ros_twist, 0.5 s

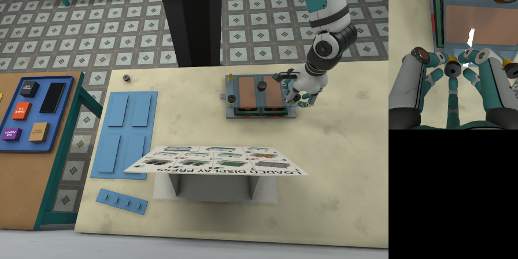R 529 394 83, 0 0 -100, -62 78 0, 38, tips 0 -27 147, 25 -8 146, 16 22 147, -16 22 146, -26 -8 147. Base. Camera 930 109 739, -39 -10 -92, -3 99 -10

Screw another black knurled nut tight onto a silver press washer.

twist: {linear: {x: -0.001, y: -0.001, z: 0.000}, angular: {x: 0.01, y: 0.00, z: 1.95}}
gripper: {position: 0.038}
thumb: {thumb_x: 0.000, thumb_y: 0.000, thumb_z: 0.000}
index: {index_x: 0.000, index_y: 0.000, index_z: 0.000}
middle: {middle_x: 0.000, middle_y: 0.000, middle_z: 0.000}
ring: {ring_x: 0.000, ring_y: 0.000, ring_z: 0.000}
little: {little_x: 0.000, little_y: 0.000, little_z: 0.000}
cmd_vel: {linear: {x: 0.000, y: 0.000}, angular: {z: 0.000}}
